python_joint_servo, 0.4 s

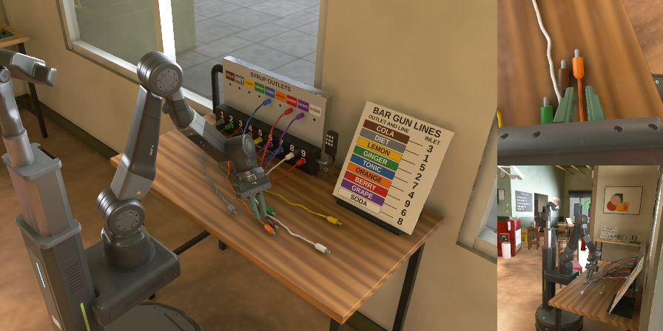R joints 14 30 111 -43 47 121, 406 -251 35, -11 -49 -87, -98 22 0, 16. Torso joints 334. Base. Camera -513 -1095 1061, 59 58 -56, 70 -72 0
arm.servo_j([0.247, 0.521, 1.941, -0.754, 0.821, 2.107])
arm.gripper.move(0.016)
torso.move(0.334)
base.move(0.000, 0.000, 0.000)

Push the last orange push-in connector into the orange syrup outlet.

arm.servo_j([0.250, 0.558, 1.960, -0.791, 0.775, 2.158])
